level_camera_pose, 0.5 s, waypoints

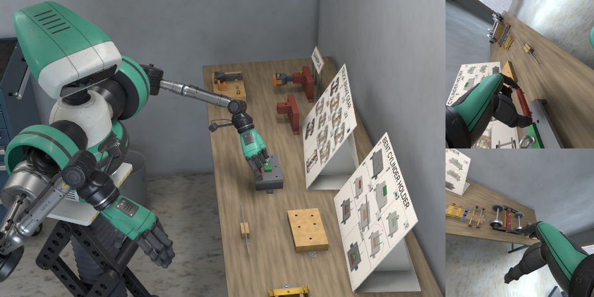R -205 938 1004, 0 100 0, 94 0 -34, 96, tips 15 -12 123, 21 106 124, 4 106 125, -13 107 122, -28 104 102. L 61 1334 1799, 35 94 2, -9 1 100, 48, tips 16 -4 125, 15 -89 126, 7 -45 62, -10 -43 55, -22 -42 50. Base. Camera 1425, -3 57 82, 100 4 0
R449734501500600500594500466096t500500500i500500500m500500500r500500500l500500500 L515834700535594502491501600048t500500500i500500500m500500500r500500500l500500500 B500500500

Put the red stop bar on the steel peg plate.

L516836718535594502491501600033t501477499i502521499m500500501
